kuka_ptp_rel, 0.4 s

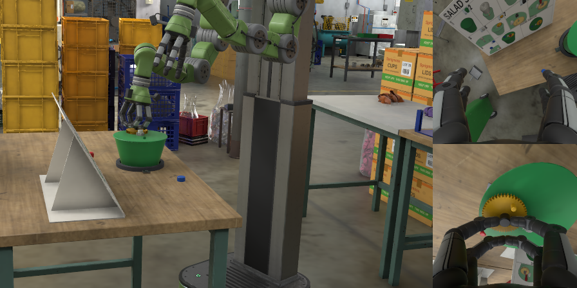R joints -15 -11 44 76 136 121 61, 512 -90 119, 21 1 -98, -5 100 0, 12, tips 19 -14 130, 18 15 130, -18 6 131, -18 -6 130. L joints 5 11 79 38 52 -137 86, 631 247 371, 34 3 -94, -72 -63 -28, 126, tips 18 74 147, 18 -74 147, -18 -74 147, -18 74 147. Torso joints 796. Base. Camera 1699 1610 572, -66 -71 -23, -74 67 5

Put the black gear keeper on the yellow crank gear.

R: GRIP(14.4)
R: SET_thumb({thumb_x 0.1, thumb_y -7.6, thumb_z 3.7})
R: SET_index({index_x 0.0, index_y 11.5, index_z 5.6})
R: SET_middle({middle_x 0.0, middle_y 11.9, middle_z 6.4})
R: SET_ring({ring_x 0.0, ring_y -11.9, ring_z 6.4})
